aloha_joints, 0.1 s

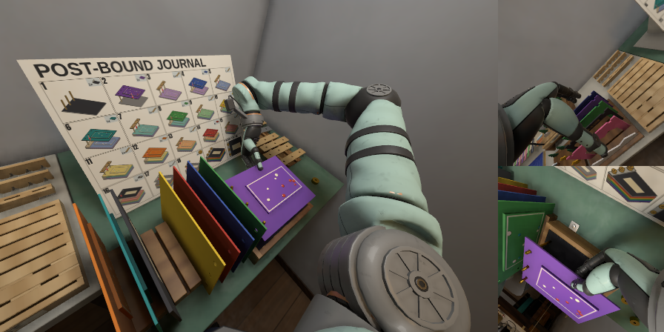R joints 112 89 -107 91 -94 138 161, 390 -349 102, -95 30 -8, 10 7 -99, 0, tips 13 35 104, 18 45 105, 3 45 105. L joints 92 105 -31 134 132 -106 93, 431 270 233, -1 0 -100, -100 0 1, 81, tips 13 10 103, 18 -89 104, 3 -90 105. Torso joints 112. Base. Head -44 32. Camera 222 -63 413, 41 -59 -69, -66 -72 22
[1.598, 1.830, -0.547, 2.332, 2.297, -1.847, 1.618, 1.00, 0.013, 0.010, 0.103, 0.018, -0.089, 0.104, 0.003, -0.090, 0.105, 1.950, 1.552, -1.867, 1.590, -1.647, 2.415, 2.815, 0.00, 0.013, 0.035, 0.104, 0.018, 0.045, 0.105, 0.003, 0.045, 0.105, 0.112, 0.000, 0.000, 0.000, -0.772, 0.550]

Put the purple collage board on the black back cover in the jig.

[1.598, 1.829, -0.548, 2.332, 2.297, -1.847, 1.619, 1.00, 0.013, 0.010, 0.103, 0.018, -0.089, 0.104, 0.003, -0.090, 0.105, 1.934, 1.546, -1.863, 1.588, -1.637, 2.396, 2.825, 0.00, 0.015, 0.059, 0.092, 0.017, 0.032, 0.099, 0.004, 0.036, 0.101, 0.112, 0.000, 0.000, 0.000, -0.772, 0.550]
